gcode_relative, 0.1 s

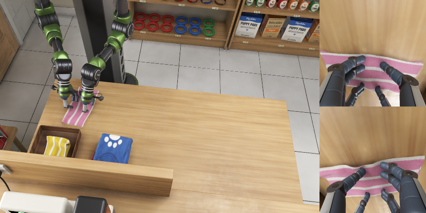R 481 13 20, -3 12 -99, -100 7 3, 32, tips 0 -25 145, 12 24 147, -12 24 147. L 488 105 20, -4 -12 -99, 100 -7 -3, 32, tips 0 25 146, 12 -25 147, -12 -25 147. Base. Camera 1303 589 1356, -55 -6 -83, -17 99 4

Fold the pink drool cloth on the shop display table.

T1 G91 G1 X0.0 Y0.0 Z0.0 A0.0 B0.0 C0.0 S32.1
T2 G91 G1 X-0.1 Y0.1 Z-0.7 A0.0 B0.0 C0.0 S32.6
